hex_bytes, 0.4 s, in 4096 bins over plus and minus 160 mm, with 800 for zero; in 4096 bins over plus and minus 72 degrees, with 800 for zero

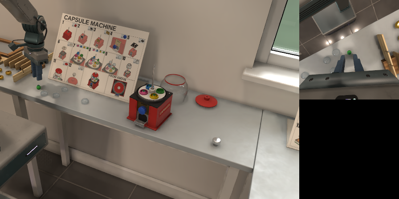R -425 652 1096, -6 100 -6, -72 0 70, 24. Base. Camera 718, 4 56 83, 100 -7 0

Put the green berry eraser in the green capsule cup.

7E17FC972800800800C82800800800
